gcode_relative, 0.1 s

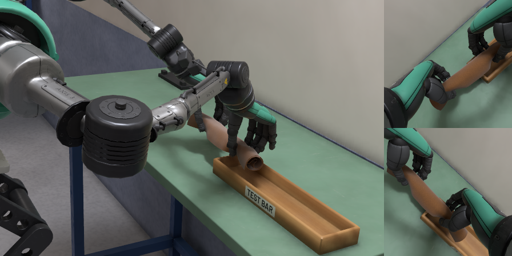R 531 -262 930, -1 12 -99, 96 27 2, 25, tips 19 20 125, 21 64 126, 4 57 128, -13 54 121, -28 89 109. L 535 -128 933, 0 -13 -99, -97 23 -4, 26, tips 16 -20 125, 21 -63 126, 4 -60 127, -13 -56 122, -28 -67 109. Base. Camera -148 -1238 1427, 46 81 -36, 88 -47 5

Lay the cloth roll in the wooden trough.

T1 G91 G1 X0.0 Y0.0 Z0.0 A0.0 B0.0 C0.0 S10.3
T2 G91 G1 X0.0 Y0.0 Z0.0 A0.0 B0.0 C0.0 S11.1
M100 (base) 0.0 -5.4 0.0
